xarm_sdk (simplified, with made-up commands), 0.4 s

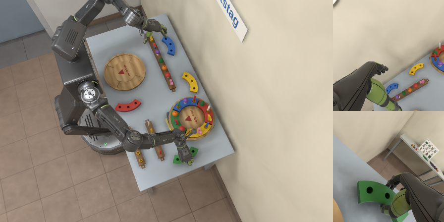R 437 -639 46, 0 -1 -100, 10 -100 1, 44, tips 15 18 124, 24 76 125, 6 77 125, -10 40 63, -21 39 57. L 470 -44 478, 0 0 -100, -100 0 0, 96, tips 15 12 123, 21 -106 124, 4 -106 125, -13 -107 122, -28 -104 102. Base. Camera 189 -892 1712, 14 33 -93, 93 -37 1
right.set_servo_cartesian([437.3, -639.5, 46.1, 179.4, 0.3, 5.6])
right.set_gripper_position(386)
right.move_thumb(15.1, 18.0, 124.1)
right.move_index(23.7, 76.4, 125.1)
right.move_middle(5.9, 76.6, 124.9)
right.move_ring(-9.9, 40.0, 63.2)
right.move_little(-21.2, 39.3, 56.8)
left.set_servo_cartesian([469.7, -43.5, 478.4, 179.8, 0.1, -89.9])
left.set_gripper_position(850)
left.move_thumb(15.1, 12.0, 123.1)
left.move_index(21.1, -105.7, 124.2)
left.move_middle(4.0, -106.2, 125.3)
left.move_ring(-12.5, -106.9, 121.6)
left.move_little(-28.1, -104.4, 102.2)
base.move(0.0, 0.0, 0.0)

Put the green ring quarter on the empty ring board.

right.set_servo_cartesian([438.3, -631.2, 210.7, 179.1, 0.6, 6.6])
right.set_gripper_position(250)
right.move_thumb(16.0, 34.6, 120.7)
right.move_index(22.7, 66.0, 123.4)
right.move_middle(5.9, 67.2, 122.9)
right.move_ring(-9.8, 40.0, 58.5)
right.move_little(-20.8, 40.0, 53.5)
left.set_servo_cartesian([468.6, -43.2, 478.9, 179.8, 0.1, -89.9])
